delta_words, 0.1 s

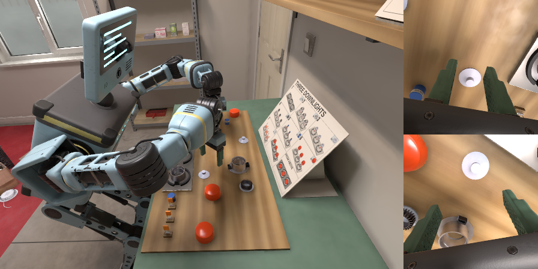R -8 551 632, -1 100 0, -68 0 74, 80. L 13 550 871, -1 100 0, -99 -1 -11, 36. Base. Camera 643, -5 57 82, 100 8 0

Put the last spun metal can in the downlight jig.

R right 44 down 6 away 8 cw 9 tipright 1 L right 55 down 12 away 10 cw 3
